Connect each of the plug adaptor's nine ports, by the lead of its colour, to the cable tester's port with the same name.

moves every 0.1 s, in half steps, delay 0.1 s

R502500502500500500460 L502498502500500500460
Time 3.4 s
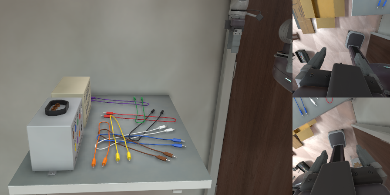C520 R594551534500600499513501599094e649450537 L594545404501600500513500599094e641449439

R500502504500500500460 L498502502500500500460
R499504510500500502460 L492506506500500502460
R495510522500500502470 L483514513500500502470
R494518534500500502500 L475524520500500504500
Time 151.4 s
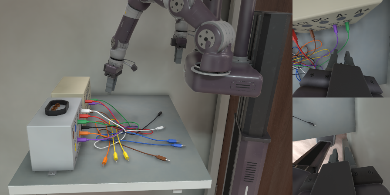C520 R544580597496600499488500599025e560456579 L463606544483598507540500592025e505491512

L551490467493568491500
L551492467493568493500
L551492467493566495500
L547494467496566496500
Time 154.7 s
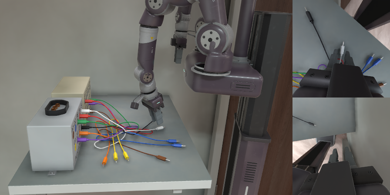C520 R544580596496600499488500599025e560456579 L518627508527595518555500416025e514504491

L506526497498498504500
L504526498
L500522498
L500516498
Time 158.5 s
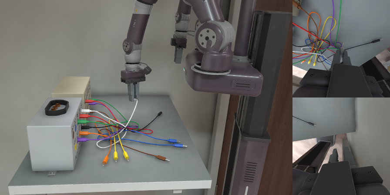C520 R544580597496600499488500599025e559456580 L489607518505600493580500560012e511486504

L462500518505432506500
L458502521505432508500
L454504521507432511500
L448506520506434515500
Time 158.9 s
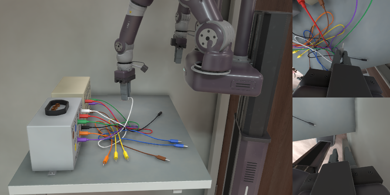C520 R544580597496600499488500599025e559456580 L480607523504600498540500592012e507489504

L440510520504436524500
L430514523503440530500
L422522524502460536500
L416526523500480540500
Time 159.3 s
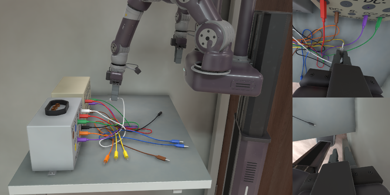C520 R544580597496600499488500599025e559456580 L464611528483599498493501600012e504496507

L427528518500494534500
L445526510499500524500
L462520504499500514500
L478514500501500508500
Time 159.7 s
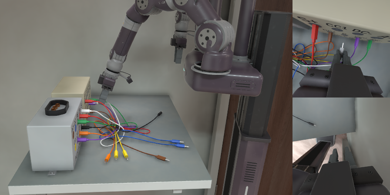C520 R544580597496600499488500599025e559456580 L451617531466594496490500599012e504506509

L492508497
L498500498
hold
hold
hold
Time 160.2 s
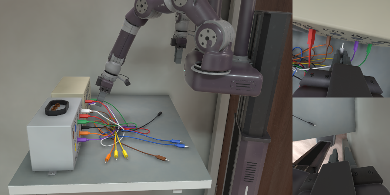C520 R544580597496600499488500599025e559456580 L450619531464593497490500600012e503508508

L498508498
L494516499
L492514499
L490506499500502500500
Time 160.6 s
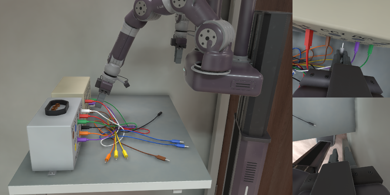C520 R544580597496600499488500599025e559456580 L448621531465593497490500600012e502511509

L494502497
L494498497
L496498498
L494500499
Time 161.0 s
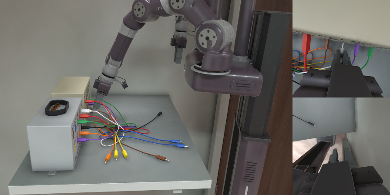C520 R544580597496600499488500599025e560456580 L446622531465594497491500600012e501511509

L494500497
L490498497
L488496499
L486498499
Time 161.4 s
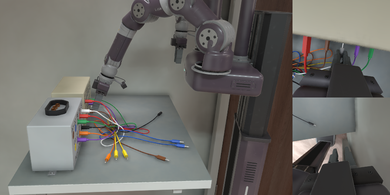C520 R544580596496600499488500599025e559456580 L445622530465594496491500600012e500512508

hold
L494498501500500502500
hold
hold
